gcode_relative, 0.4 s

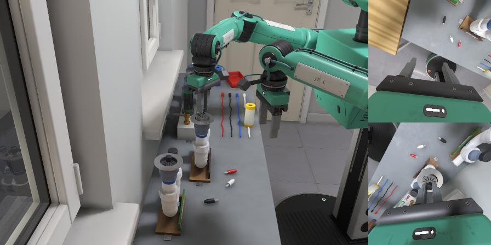R 663 112 278, 0 -1 -100, 78 62 -1, 15. L 521 323 310, -1 0 -100, 2 -100 0, 70. Base. Camera 909 1187 828, -15 -86 -48, -99 17 1

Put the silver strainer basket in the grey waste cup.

T1 G91 G1 X0.2 Y0.2 Z-22.8 A0.0 B0.0 C0.0 S0.0
